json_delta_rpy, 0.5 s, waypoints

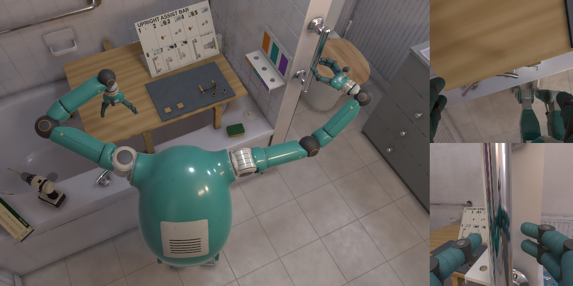R 467 -600 1165, 76 65 3, 65 -76 1, 46, tips 0 -32 145, 12 31 147, -12 31 147. L 398 292 973, 0 0 -100, 1 -100 0, 126, tips 0 75 145, 12 -74 147, -12 -74 147. Base. Camera -623 -63 2329, 52 -5 -85, -6 -100 2

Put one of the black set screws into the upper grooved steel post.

{"right": {"position": {"x": -19.4, "y": -15.9, "z": -0.3}, "rotation": {"roll": 0.2, "pitch": -0.8, "yaw": 0.1}, "thumb": {"thumb_x": 0.0, "thumb_y": -0.1, "thumb_z": 0.0}, "index": {"index_x": 0.0, "index_y": 0.7, "index_z": -0.1}, "middle": {"middle_x": 0.0, "middle_y": 0.1, "middle_z": -0.1}}, "left": {"position": {"x": 0.1, "y": -0.3, "z": -0.2}, "rotation": {"roll": 0.8, "pitch": -0.3, "yaw": -0.2}}, "base": {"forward": -0.5, "left": -0.1, "turn_left": 0.0}}
